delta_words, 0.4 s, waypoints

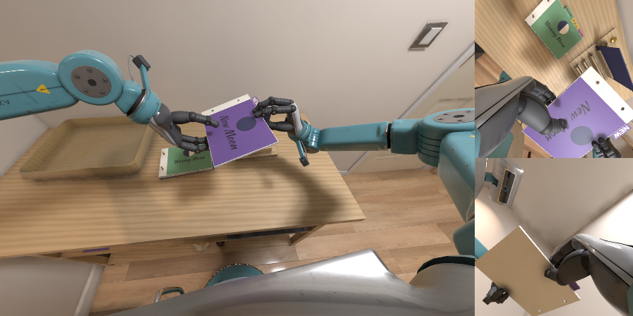R 54 251 333, -99 -8 -9, 8 -100 2, 0, tips 16 39 124, 21 53 125, 4 54 126. L -64 268 292, 93 29 23, 27 -96 9, 35, tips 15 -22 124, 21 -72 126, 4 -72 126. Base. Head -11 52. Camera 546, 0 79 62, 100 0 0

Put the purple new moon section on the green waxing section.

R right 0 tipaway 0t503519493i499487494m501492496 L right 0 close 35t505467491i500512500m500500500 B500500500
